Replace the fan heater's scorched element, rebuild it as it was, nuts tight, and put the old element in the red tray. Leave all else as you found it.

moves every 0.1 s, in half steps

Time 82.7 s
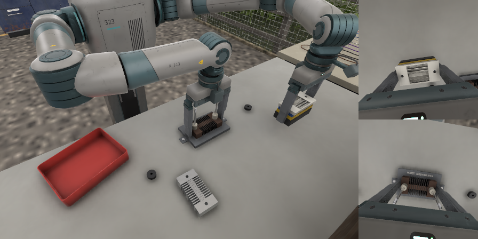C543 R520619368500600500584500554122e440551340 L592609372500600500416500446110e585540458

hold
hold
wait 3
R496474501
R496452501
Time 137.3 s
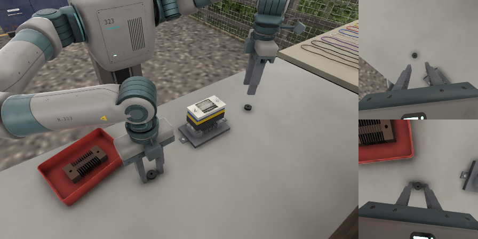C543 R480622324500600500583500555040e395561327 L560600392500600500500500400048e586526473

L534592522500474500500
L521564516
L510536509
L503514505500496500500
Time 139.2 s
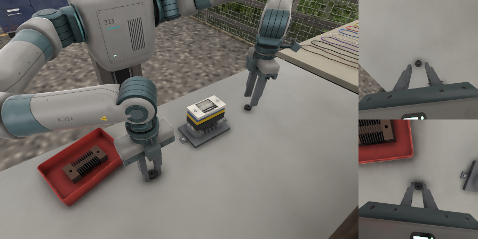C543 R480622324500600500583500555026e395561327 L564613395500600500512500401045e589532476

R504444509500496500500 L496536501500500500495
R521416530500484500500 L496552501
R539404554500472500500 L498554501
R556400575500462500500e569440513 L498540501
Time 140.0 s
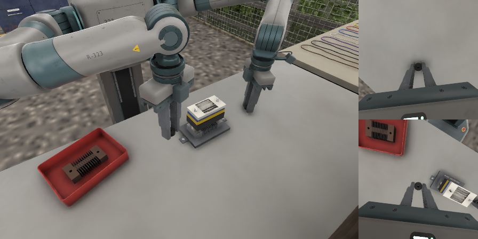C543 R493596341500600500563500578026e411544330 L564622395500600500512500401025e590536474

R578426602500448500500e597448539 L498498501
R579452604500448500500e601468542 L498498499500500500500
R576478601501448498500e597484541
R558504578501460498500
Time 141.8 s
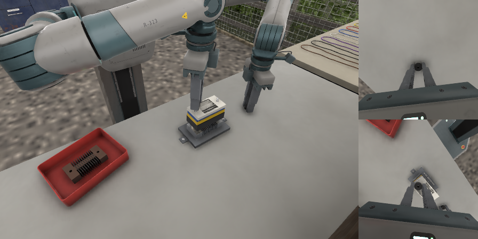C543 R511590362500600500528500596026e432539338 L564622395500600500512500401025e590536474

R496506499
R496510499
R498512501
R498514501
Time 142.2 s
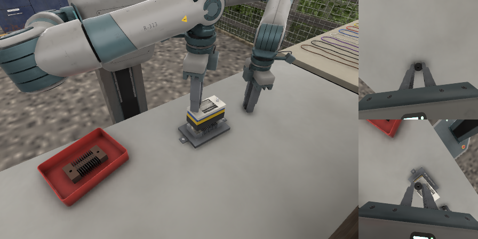C543 R511591362500600500528500596026e432540338 L564622395500600500512500401025e590536474

R498514501
R498514501
hold
R498506499
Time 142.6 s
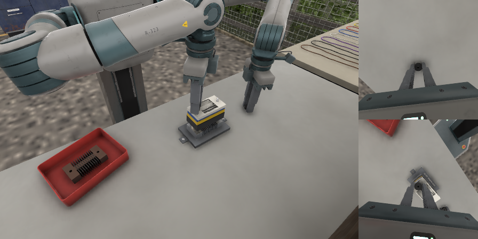C543 R511594362500600500528500596026e432541337 L564622395500600500512500401025e590536474

hold
hold
R496502499500546500500
R496502499500592500500e499488502
R496502499500632500500
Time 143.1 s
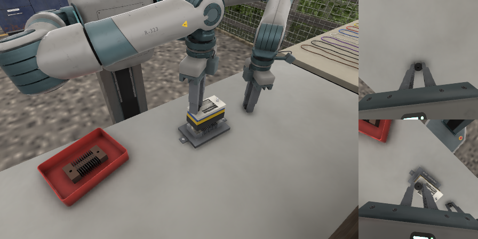C543 R511594362500600500552500585026e432541337 L564622395500600500512500401025e590536474

R496502499500648500500
R496502499500652500500
R496502499500654500500e499480504
R498502499498654499500
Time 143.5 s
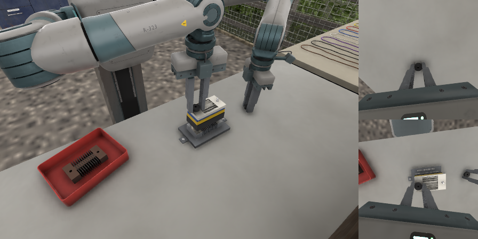C543 R511594362500600500598500520026e431538338 L564622395500600500512500401025e590536474

R498502499498654499500
R498502499498654499500e498476506
R498502499500654500500
R498502499499656502500e500472508
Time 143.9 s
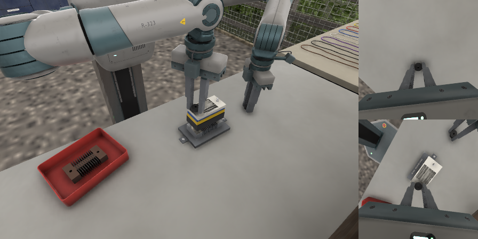C543 R511594362500600500581500441026e430534338 L564622395500600500512500401025e590536474

R498502499499656502500
R498502499498656501500
R498502499498654501500e501470511
R498502499500654500500
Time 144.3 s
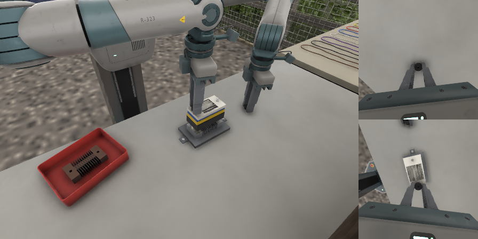C543 R511594362500600500511500401026e429529340 L564622395500600500512500401025e590536474

R498502499498654499500e501466513
R499502498498654499500
R499502498498654499500e502464515
R499502498498656499500
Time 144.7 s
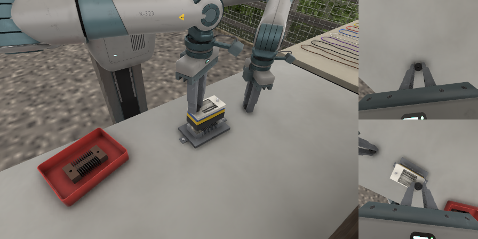C543 R511594363500600500434501425026e429524341 L564622395500600500512500401025e590536474

R499502498498656501500e504462518
R499502498498656501500
R499502498498654501500e506460522
R499502498498654501500
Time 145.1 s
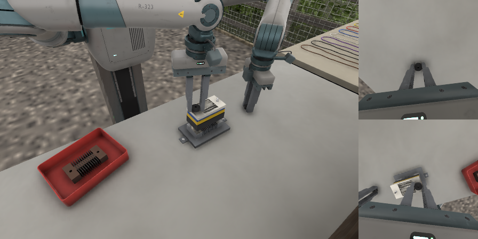C543 R511594363500600500400500499026e429517344 L564622395500600500512500401025e590536474

R499502498498654501500e507456527
R497502497498656501500
R497502497498648501500
R497502497499608502500e508470523
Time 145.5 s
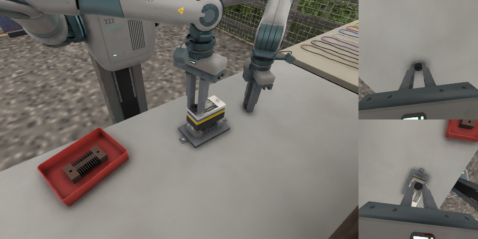C543 R512594363500600500431500573026e429510348 L564622395500600500512500401025e590536474

R497502497499564502500
hold
hold
hold
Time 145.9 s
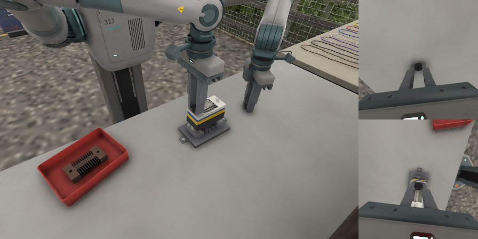C543 R512594363500600500445500584026e429507350 L564622395500600500512500401025e590536474

hold
R498498499500500500500
hold
hold
hold
R498498501
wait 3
R496500499500494500511
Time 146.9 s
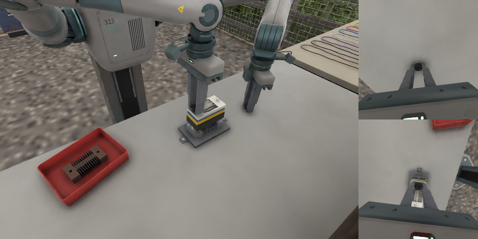C543 R512594363500600500446500584026e429507350 L564622395500600500512500401025e590536474

R496502499500482500500
R497502497500444500500
R496502499500404500500
R496500499500372500500e502544476
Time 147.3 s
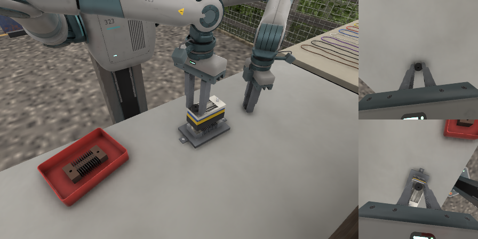C543 R512594362500600500428500569037e429510348 L564622395500600500512500401025e590536474

R496500499500356500500
R496498501500350500500
R498498501500350500500e504546478
R498498501500350500500
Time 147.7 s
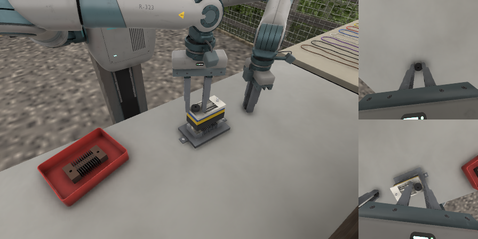C543 R511595362500600500400500497037e429517344 L564622395500600500512500401025e590536474

R498498499500350500500
R498498501502348501500e506542485
R498500499502348501500
R498498501500350500500
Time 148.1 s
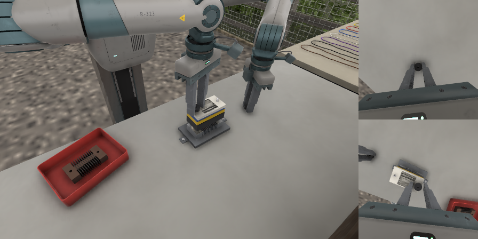C543 R511595362500600500442500418037e429523342 L564622395500600500512500401025e590536474

R496500501500350500500e506538487
R498498501500350500500
R498498499500348500500e506532491
R498498501500348500500
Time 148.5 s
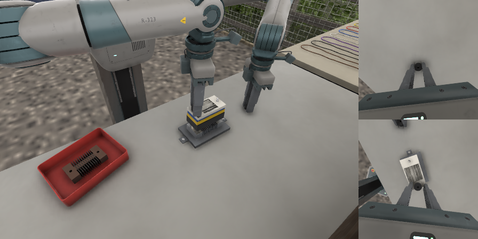C543 R511595362500600500521500402037e430529340 L564622395500600500512500401025e590536474

R498498501500348500500
R498498501500350500500e506532493
R496500501500350500500
R498498499500350500500e505526495
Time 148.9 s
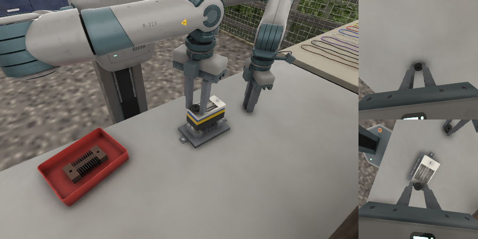C543 R511595362500600500586500448037e430533339 L564622395500600500512500401025e590536474

R496498501502350501500
R498498499502350501500
R498498501500348500500e503528495
R498500501501348498500
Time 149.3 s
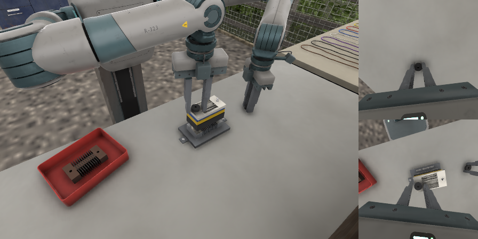C543 R511595362500600500596500528037e431538338 L564622395500600500512500401025e590536474

R496498501501348498500e505520497
R496498499500350500500
R498498499500356500500
R498498501500392500500
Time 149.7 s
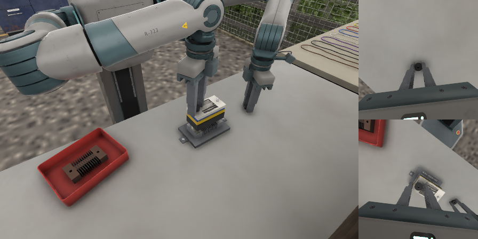C543 R511595362500600500546500589037e432541337 L564622395500600500512500401025e590536474

R498498501500440500476
R498498501500516500500e498500499
R498500501500580500500
R496500499500626500500e499480504
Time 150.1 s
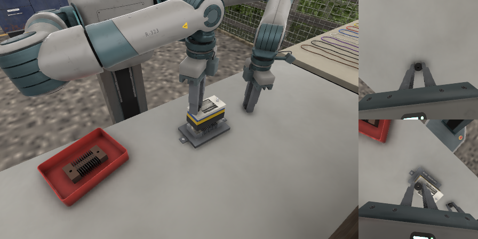C543 R511595362500600500553500585025e432541337 L564622395500600500512500401025e590536474

R496500499500646500500
R496500499500652500500
R496500499500652500500e497480503
R498500499498652499500
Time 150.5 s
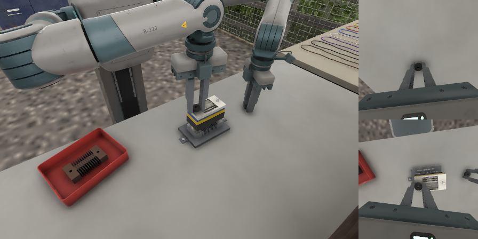C543 R511595362500600500598500520025e431538338 L564622395500600500512500401025e590536474

R498500499498652499500
R498500499498654499500e498476506
R498500499500654500500
R498500499500654500500
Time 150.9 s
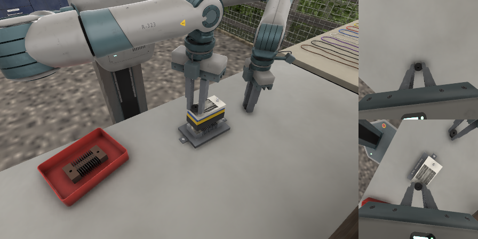C543 R511595362500600500580500441025e430534338 L564622395500600500512500401025e590536474

R498500499499654502500e500472508
R498500499499654502500
R498500499499654502500
R498500499499654502500e501470511
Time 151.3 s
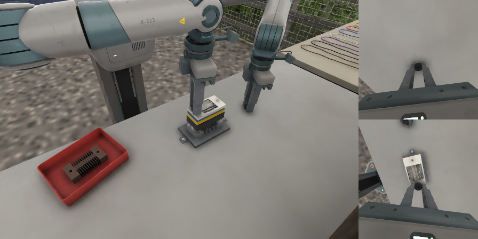C543 R511595362500600500510500400025e429530339 L564622395500600500512500401025e590536474

R498500499498652499500
R499500498498652499500e501466513
R499500498498652499500
R499500498498654501500e502466515
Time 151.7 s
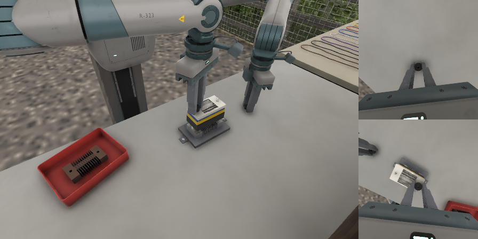C543 R511595363500600501433501426025e429524341 L564622395500600500512500401025e590536474

R499500498498654501500
R499500498498654501500e505460520
R499500498498654501500
R499500498498654501500e506456524
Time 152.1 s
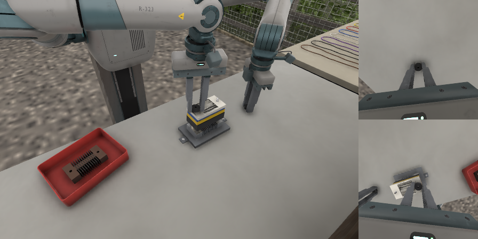C543 R511595363500600501401500489025e429518343 L564622395500600500512500401025e590536474

R499500498498654501500
R497500497498654501500
R497500497498646501500e509456529
R497500497498606501500
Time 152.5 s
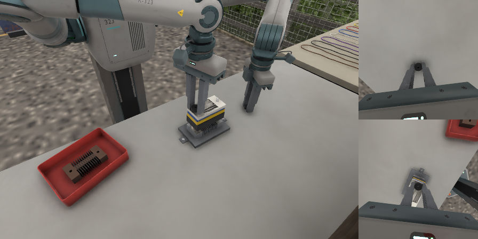C543 R512595363500600501432500573025e429511347 L564622395500600500512500401025e590536474

R497500497498562501500
hold
hold
hold
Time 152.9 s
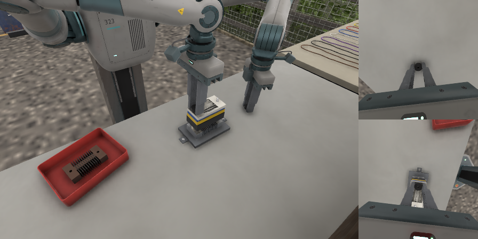C543 R512595363500600500446500584025e429508349 L564622395500600500512500401025e590536474

hold
R498498499500500500500
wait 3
R496500499500492500512
R496500499500480500500
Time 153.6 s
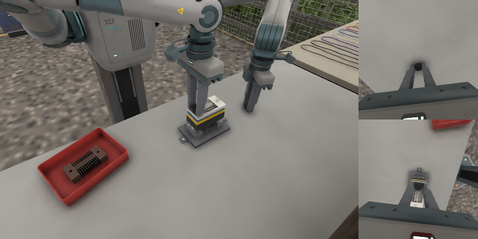C543 R511595362500600500445500584037e429508349 L564622395500600500512500401025e590536474

R496500499500442500500
R498498501500402500500
R496498501500370500500e502544476
R498498499500356500500
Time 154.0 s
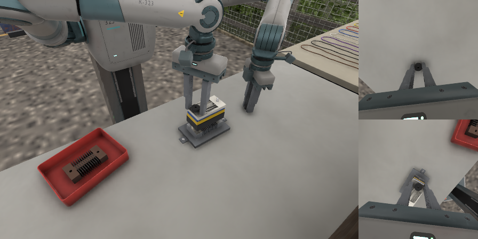C543 R511595362500600500411500546037e429513346 L564622395500600500512500401025e590536474

R498498499500352500500
R498500501500350500500e505546481
R498498501500348500500
R496500501500348500500
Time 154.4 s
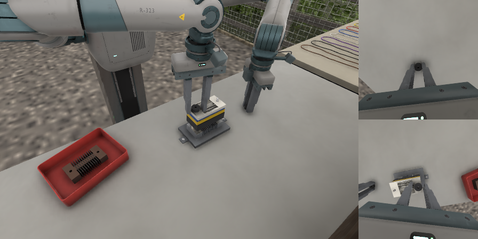C543 R511595362500600500406500467037e429519343 L564622395500600500512500401025e590536474

R496498499500350500500e504540485
R496498499500350500500
R498498499500350500500
R498498501500348500500e507536489
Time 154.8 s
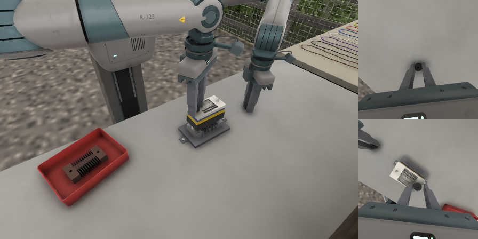C543 R511595362500600500460500408037e429525341 L564622395500600500512500401025e590536474

R498500501500348500500
R498498501500350500500
R498498501500350500500e506534491
R498498501500350500500
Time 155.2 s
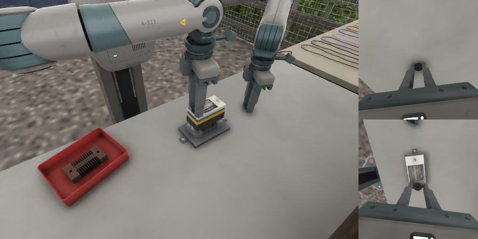C543 R511595362500600500540500408037e430531339 L564622395500600500512500401025e590536474

R498498501500348500500e509526496
R498500501500348500500
R498498499500348500500
R496498501500350500500e507528496
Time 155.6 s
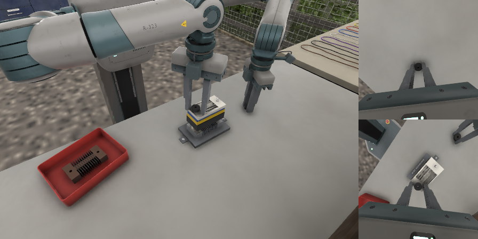C543 R511595362500600500595500467037e430535338 L564622395500600500512500401025e590536474

R496498499500350500500
R496498501500350500500
R498500501500348500500e507524498
R498498501500348500500
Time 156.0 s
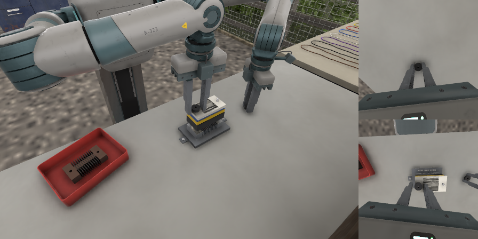C543 R511595362500600500588500547037e431539337 L564622395500600500512500401025e590536474

R498498499500350500500
R498498501502356501500e503524497
R498498501502392501500
R498498499500440500476
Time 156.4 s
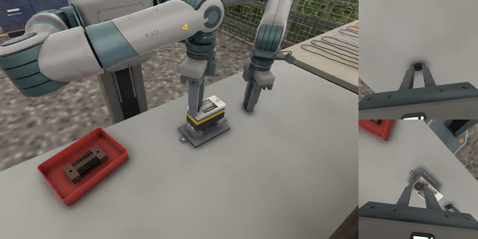C543 R511595362500600500540500592037e432542337 L564622395500600500512500401025e590536474

R498498501500516500500
R496500499498580499500e498490501
R496500499498626499500
R496500499498646499500
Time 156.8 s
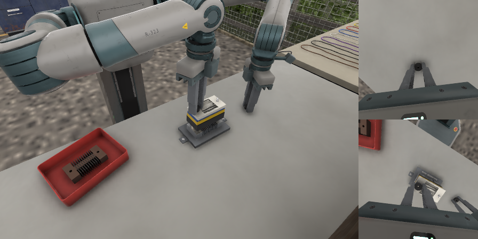C543 R511595362500600500568500573024e432541337 L564622395500600500512500401025e590536474

R496500499498652499500e499478504
R496500499498652499500
R496500499498652499500
R498500499498652499500e499480504
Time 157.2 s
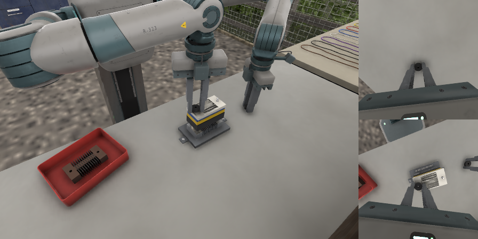C543 R511595362500600500600500499024e431538338 L564622395500600500512500401025e590536474

R498500499499654502500
R498500499499654502500e500472508
R498500499499654502500
R498500499499654502500
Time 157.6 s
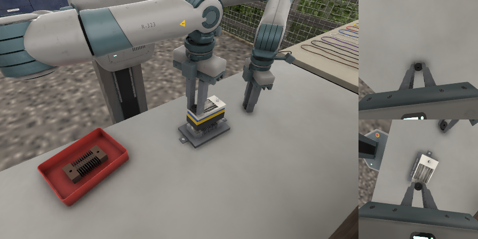C543 R511595362500600500566500425024e430533338 L564622395500600500512500401025e590536474

R498500499498654501500e500472508
R498500499498654501500
R498500499498652499500e501468511
R498500499498652499500
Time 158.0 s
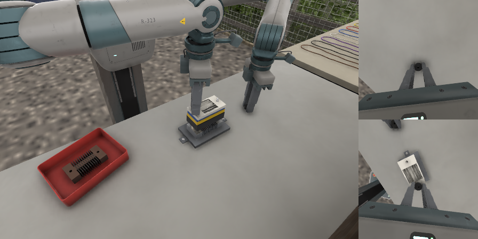C543 R511595363500600500489500401024e429529340 L564622395500600500512500401025e590536474

R501500498498654499500e501468513
R499500498498654499500
R499500498498654499500e502464515
R499500498498654499500
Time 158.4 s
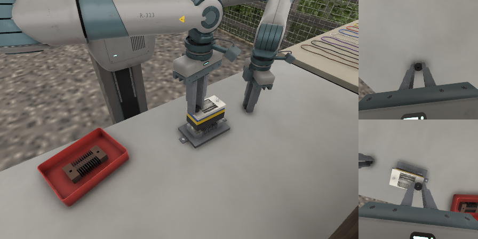C543 R511595363500600501419500441024e429524341 L564622395500600500512500401025e590536474

R499500498498654499500
R499500498498654501500e505460520
R499500498498654501500
R497500497498654501500
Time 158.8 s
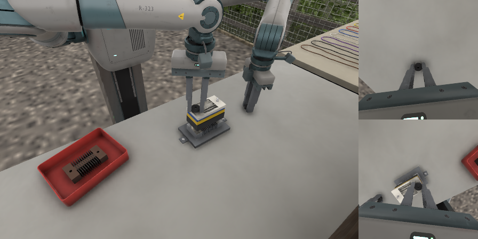C543 R511595363500600501402500521024e429517344 L564622395500600500512500401025e590536474

R497500497498654501500e507456527
R497500497498646501500
R497500497498606501500
R497500497498562501500
